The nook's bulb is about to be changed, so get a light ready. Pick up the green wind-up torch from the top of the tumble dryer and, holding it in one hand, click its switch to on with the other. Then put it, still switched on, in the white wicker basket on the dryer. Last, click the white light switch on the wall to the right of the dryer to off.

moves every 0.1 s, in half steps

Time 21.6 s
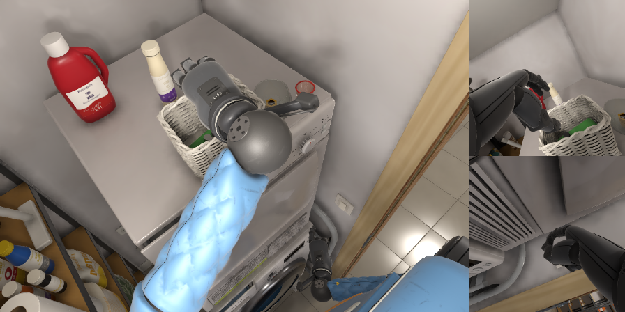C555 R555810355540576552482451585000t535577594i530610620m506540565r487538560e611751301 L482597349483583554553553434068t517496624i527411624m506411624r484411621e466609249

R534496515530518489500
R534494515528518492500
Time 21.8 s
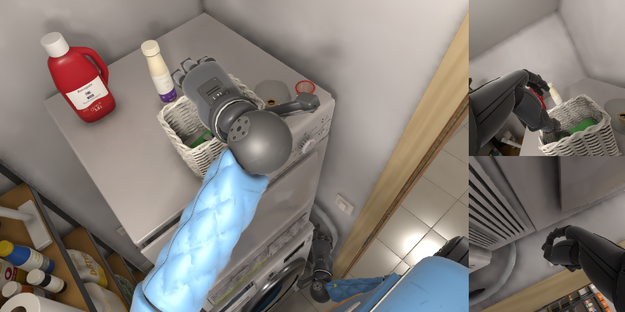C555 R559810357547568557485442580000t535577594i530610620m506540565r487538560e608752301 L483597349483583554553553434068t517496624i527411624m506411624r484411621e466609249

R534492515528520492500
R530492513524518494500
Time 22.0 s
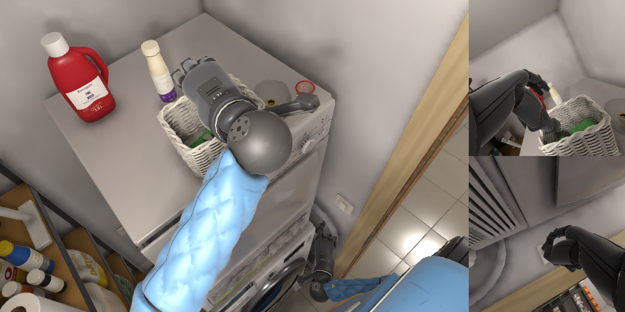C555 R562809358551562560488436576000t535577594i530610620m506540565r487538560e604752301 L482597349483583554553553434068t517496624i527411624m506411624r484411621e466609249

R524492510518512496500
R516494504512508496500
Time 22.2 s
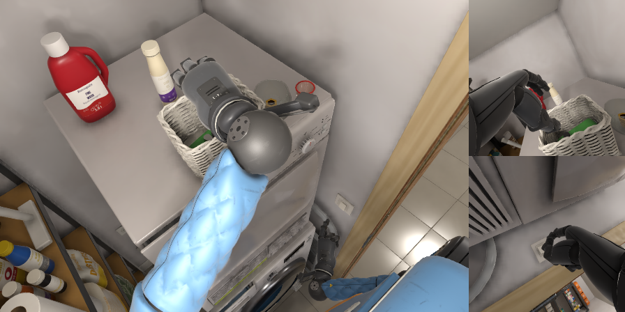C555 R566808360557554562492429570000t535577594i530610620m506540565r487538560e602752301 L482597349483583554553553434068t517496624i527411624m506411624r484411621e466609249

R508494502
hold
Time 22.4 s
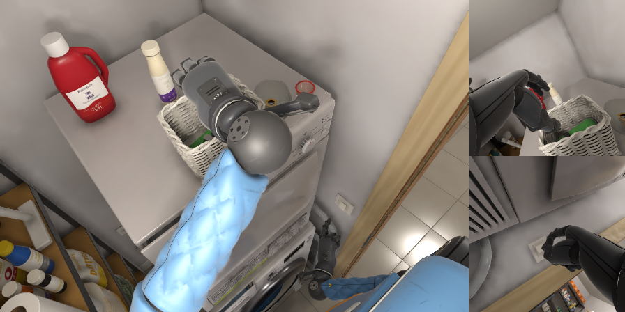C555 R566807361559552562492428568000t535577594i530610620m506540565r487538560e601752301 L482597349483583554553553434068t517496624i527411624m506411624r484411621e466609249

R502498498
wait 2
R500498498
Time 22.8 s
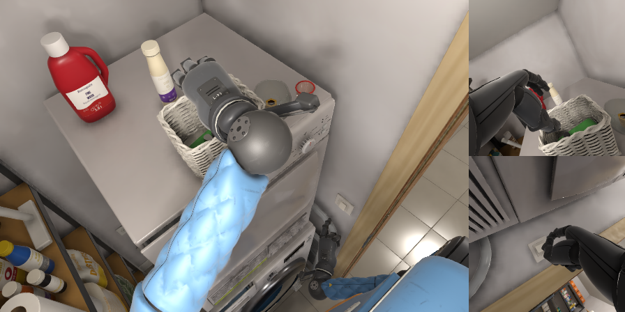C555 R566807361559552562492428569000t535577594i530610620m506540565r487538560e601752301 L482597349483583554553553434068t517496624i527411624m506411624r484411621e466609249

R498498500 L500498498
R498498500
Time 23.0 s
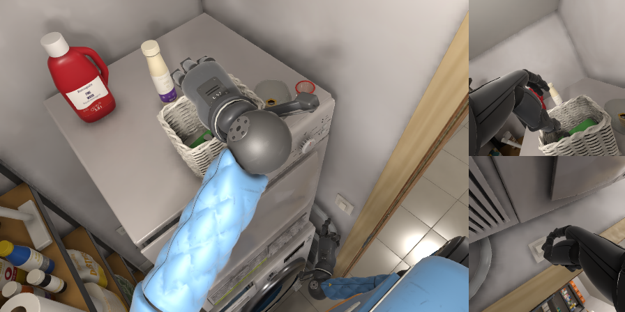C555 R566808361559552562492428569000t535577594i530610620m506540565r487538560e601752301 L482597349483583554553553434068t517496624i527411624m506411624r484411621e466609249

hold
hold
hold
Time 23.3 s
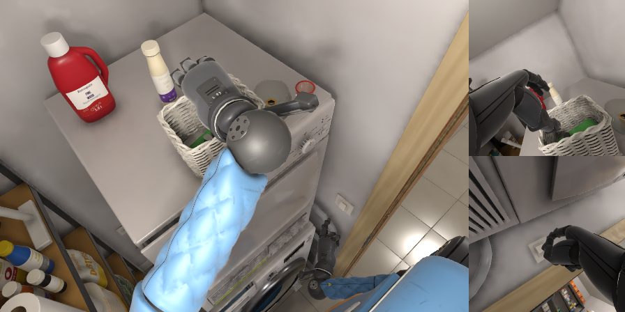C555 R566808361559552562492428569000t535577594i530610620m506540565r487538560e601752301 L482597350483583554553553434068t517496624i527411624m506411624r484411621e466609249

R508506504500502494500
R514514514502502486500
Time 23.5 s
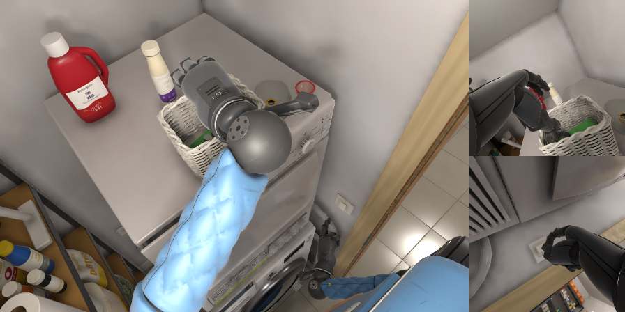C555 R566808361559552562492428569000t535577594i530610620m506540565r487538560e600752301 L482597350483583554553553434068t517496624i527411624m506411624r484411621e466609249

R522522522502504478500
R528528528500506474500
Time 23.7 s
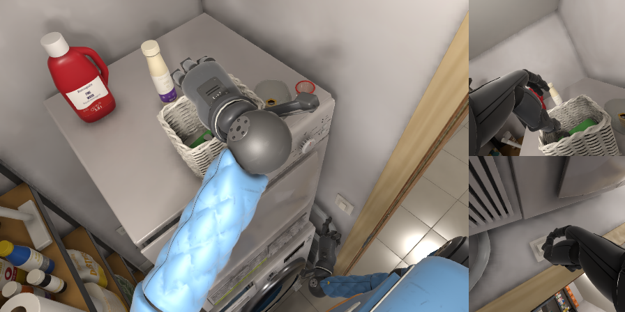C555 R569811364565545561486428568000t535577594i530610620m506540565r487538560e596752303 L482597349483583554553553434068t517496624i527411624m506411624r484411621e466609249

R537522531500504478500
R539510529500502484500
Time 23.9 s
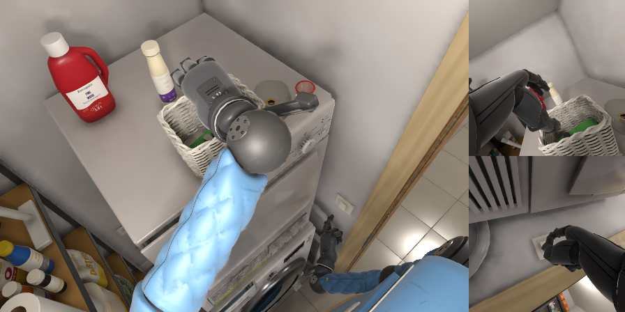C555 R573813368570539560481430569000t535577594i530610620m506540565r487538560e592752305 L482597350483583554553553434068t517496624i527411624m506411624r484411621e466609249

R536504525500502492500
R530500521
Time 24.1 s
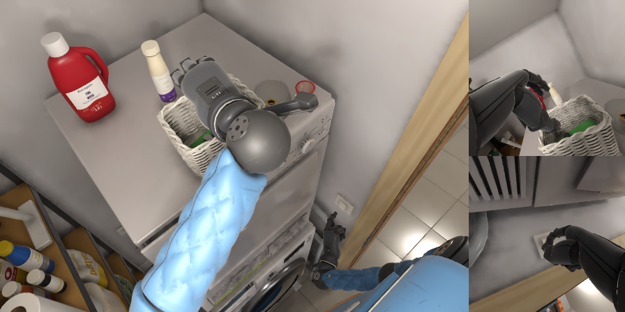C555 R577814371572537559479431569000t535577594i530610620m506540565r487538560e593751307 L482597350483583554553553434068t517496624i527411624m506411624r484411621e466609249

R522496516
R516496510
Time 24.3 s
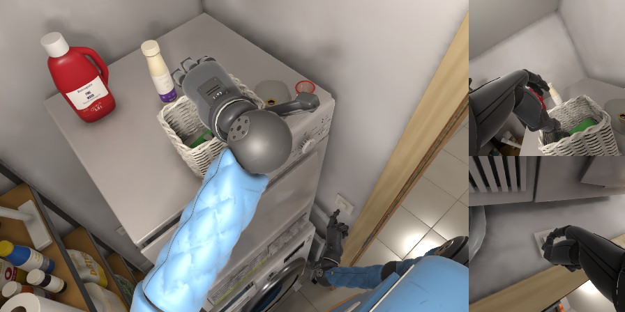C555 R580814373572537559479431569000t535577594i530610620m506540565r487538560e595751308 L483597349483583554553553434068t517496624i527411624m506411624r484411621e466609249

R512498508
R512498508
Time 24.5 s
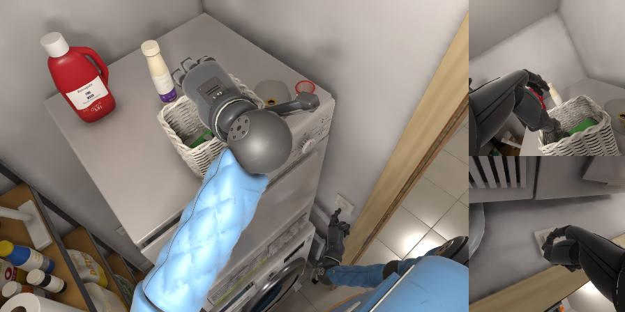C555 R581814374572537559479431569000t535577594i530610620m506540565r487538560e596751308 L482597350483583554553553434068t517496624i527411624m506411624r484411621e466609249

R512496508
R510498506
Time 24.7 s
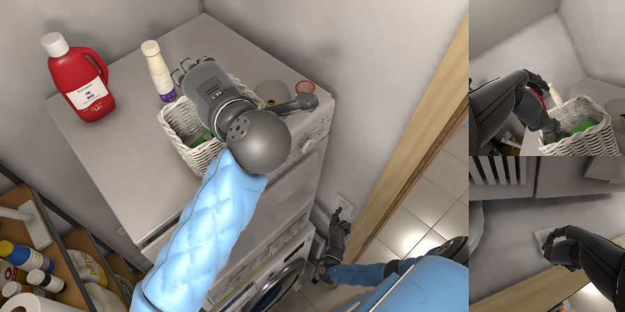C555 R582814375571537559479431569000t535577594i530610620m506540565r487538560e597751308 L482597350483583554553553434068t517496624i527411624m506411624r484411621e466609249

R510498506
hold
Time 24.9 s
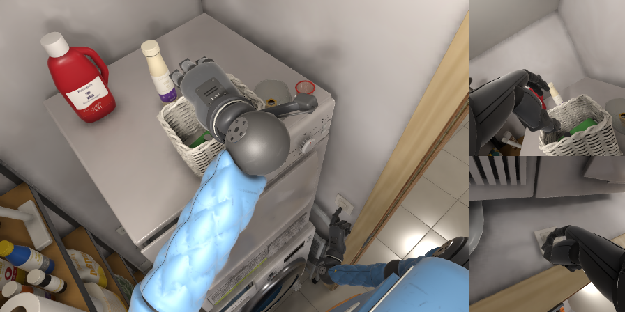C555 R582814375571536560478431568000t535577594i530610620m506540565r487538560e597751309 L482597349483583554553553434068t517496624i527411624m506411624r484411621e466609249

hold
R512498508
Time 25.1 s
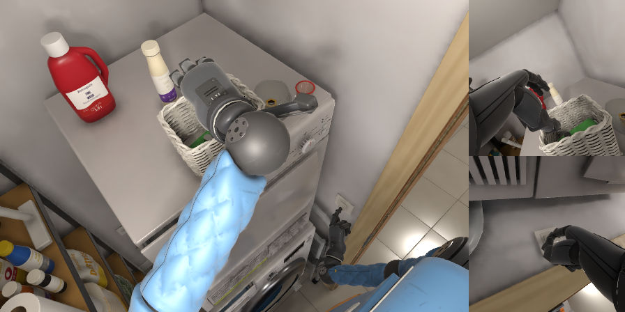C555 R582814375571536560478430568000t535577594i529610621m506540565r487538560e597751309 L482597349483583554553553434068t517496624i527411624m506411624r484411621e466609249

R516498510 L504498500
hold
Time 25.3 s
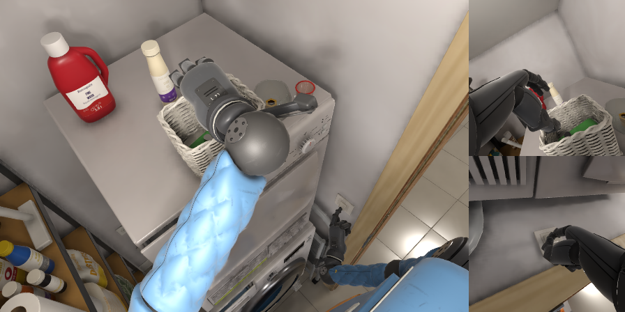C555 R582814375571536561477430568000t535577594i529610621m506540565r487538560e597751309 L482597349483583554553553434068t517496624i527411624m506411624r484411621e466609249

R516498510
Ri500501500
hold
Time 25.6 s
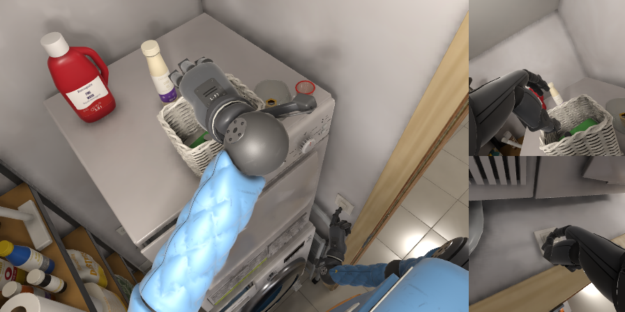C555 R583814375570536561476430568000t535577594i529609621m506540565r487538560e598751309 L482597349484583554553553434068t517496624i527411624m506411624r484411621e466609249

hold
R518500514
R522502516
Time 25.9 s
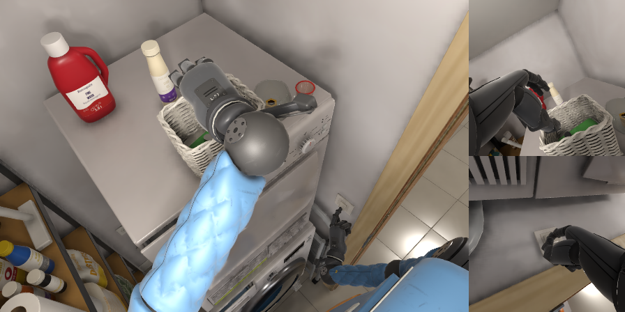C555 R583814375570536562476430568000t535577594i529610621m506540565r487538560e598751309 L482597349484583554553553434068t517496624i527411624m506411624r484411621e466609249

Ri500501500
hold
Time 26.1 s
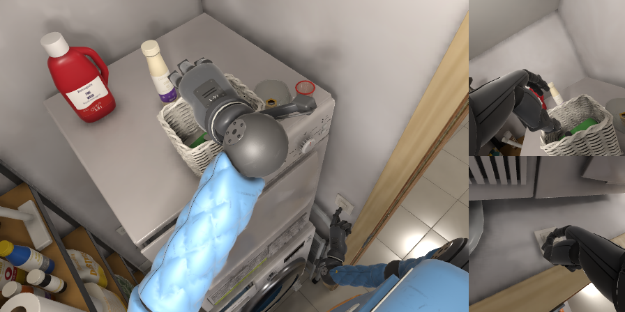C555 R583814375570535562476430567000t535577594i530610621m506540565r487538560e597751309 L481597349484583554553553434068t517496624i527411624m506411624r484411621e466609249

hold
R520500518
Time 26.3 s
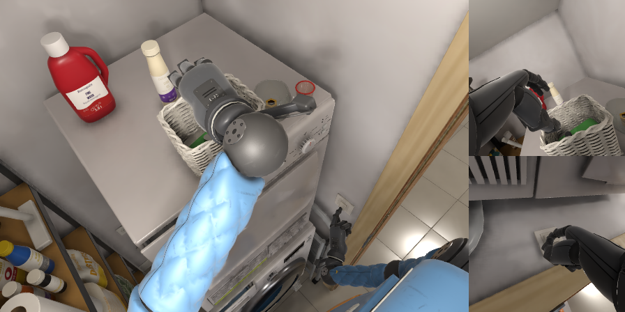C555 R583814375570535562476430567000t535577594i530610621m506540565r487538560e597751309 L481597349484583554553553434068t517496624i527411624m506411624r484411621e466609249

hold
hold
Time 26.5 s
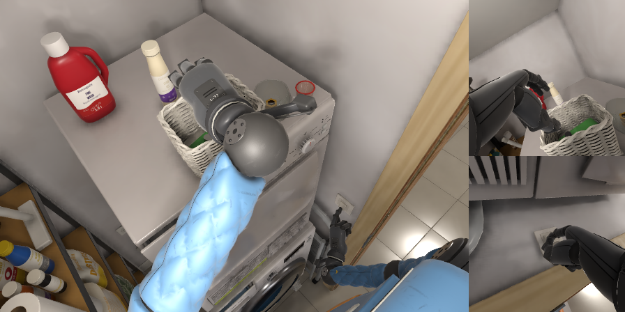C555 R583814375570535563475430567000t535577594i530610621m506540565r487538560e597751309 L481597349484583554553553434068t517496624i527411624m506411624r484411621e466609249

R524504520
R528506524
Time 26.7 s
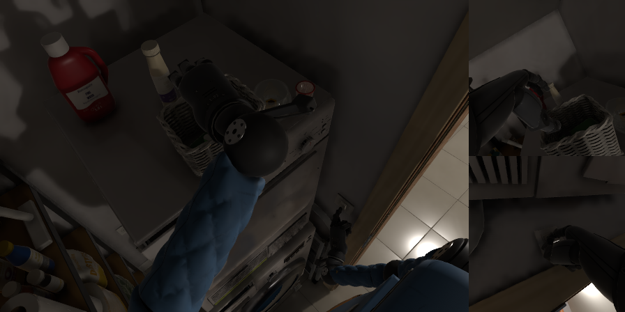C555 R583815376570535563475430567000t535577594i530610621m506540565r487538560e597751309 L481597349484583554553553434068t517496624i527411624m506411624r484411621e466609249

R528504522
hold
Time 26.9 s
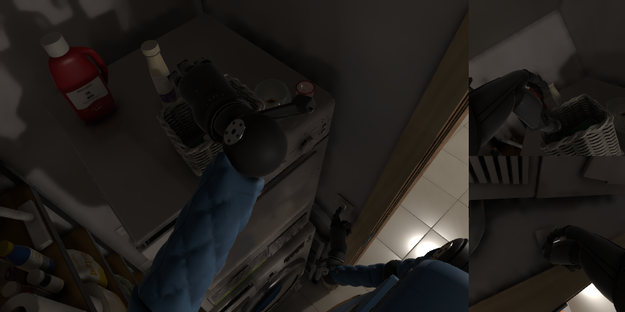C555 R583815376569535563475430566000t535577594i530611620m506540565r487538560e596751309 L481597349484583554553553434068t517496624i527411624m506411624r484411621e466609249

hold
R512498510
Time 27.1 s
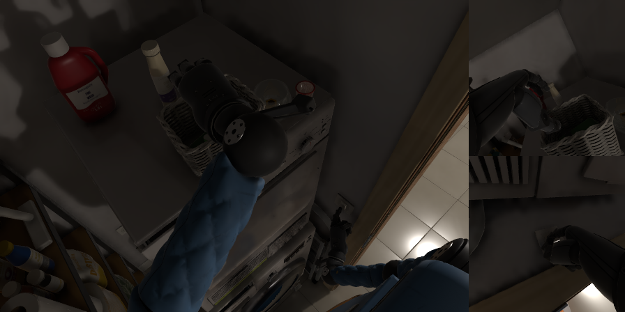C555 R583815376569535563474430566000t535577594i530611620m506540565r487538560e596751309 L481597349484583554553553434068t517496624i527411624m506411624r484411621e466609249

R498496498
R478494482
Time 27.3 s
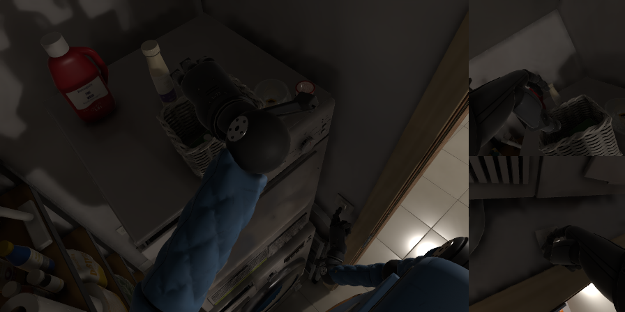C555 R583815376571535562476430567000t535577594i530611620m506540565r487538560e596751309 L482597350483583554553553434068t517496624i527411624m506411624r484411621e466609249

R459492465
R447492449494506502500i500499500
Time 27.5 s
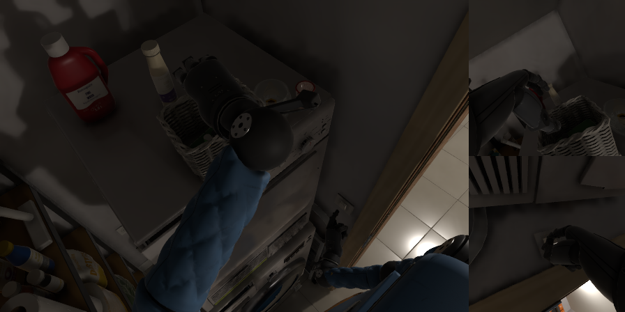C555 R578815371572537559478431569000t535577594i530611621m506540565r487538560e593751307 L483597350483583553553553434068t517496624i527411624m506411624r484411621e466609249

R447496441492506500500 L498496490
R453504435484510500500
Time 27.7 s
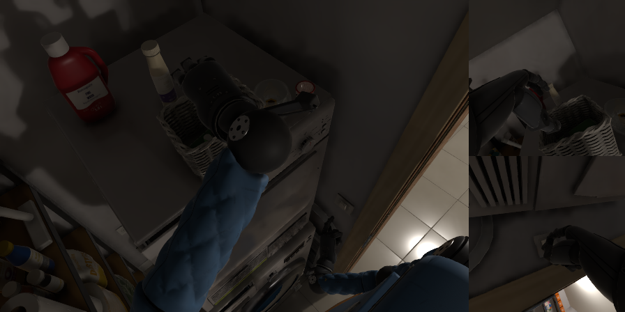C555 R572815364573539556480434572000t535577594i530610621m506540565r487538560e590752304 L482597349483583554553553434068t517496624i527411624m506411624r484411621e466609249

R463510435476514500500
R473508446478512500500
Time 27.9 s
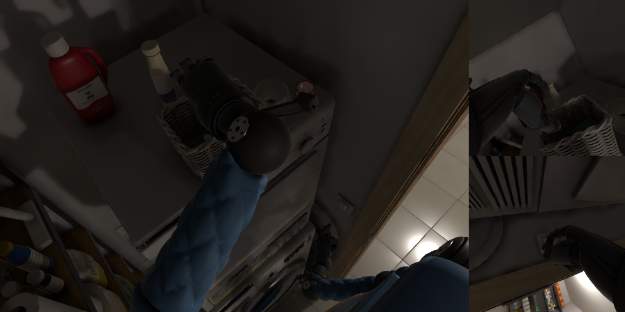C555 R568816358575543549484440578000t535577594i530610621m506540565r487538560e587752301 L482597349483583554553553434068t517496624i527411624m506411624r484411621e466609249

R483506462484510500500 L502498498
R494502480 L502498498
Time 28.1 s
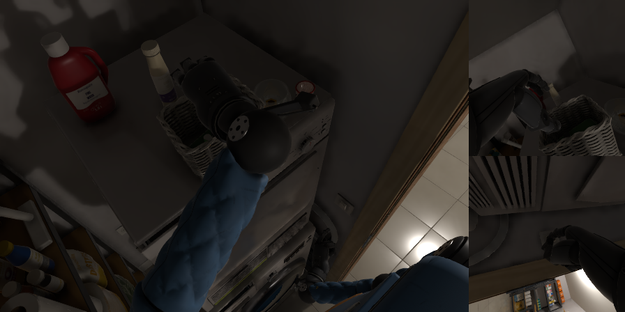C555 R566817353577547543487445583000t535577594i530610621m506540565r487538560e586752299 L482597350483583554553553434068t517496624i527411624m506411624r484411621e466609249

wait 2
L502498496
hold
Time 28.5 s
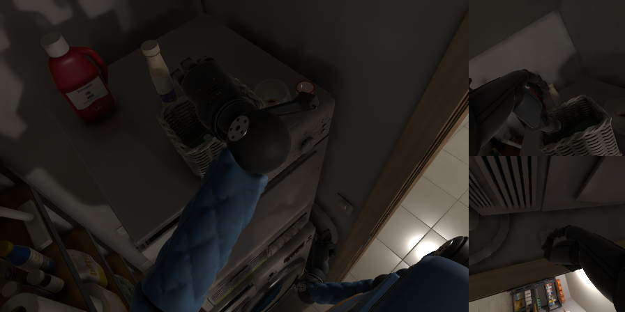C555 R566817353577547543487445583000t535577594i530610621m506540565r487538560e586752298 L482597350483583554553553434068t517496624i527411624m506411624r484411621e466609249

hold
hold
R502498500
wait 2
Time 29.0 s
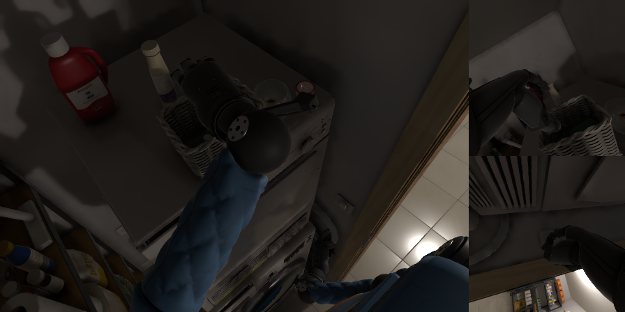C555 R566817353577547543487445583000t535577594i530610621m506540565r487538560e586752298 L482597350483583554553553434068t517496624i527411624m506411624r484411621e466609249

hold
hold
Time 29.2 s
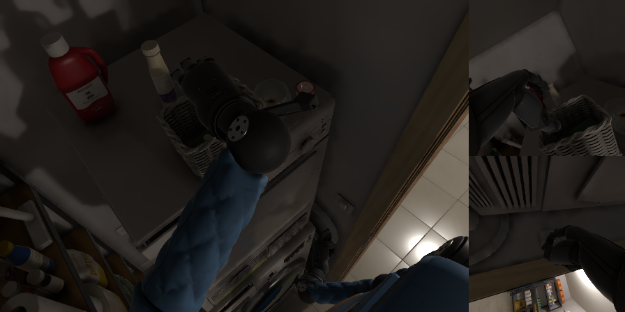C555 R566817354577547543487445583000t535577594i530610621m506540565r487538560e586752298 L482597350483583554553553434068t517496624i527411624m506411624r484411621e466609249

hold
hold
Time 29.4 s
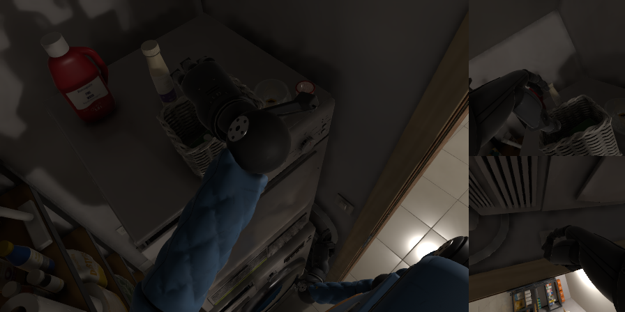C555 R566817354577547543487445583000t535577594i530610621m506540565r487538560e586752298 L482597350483583554553553434068t517496624i527411624m506411624r484411621e466609249

hold
hold
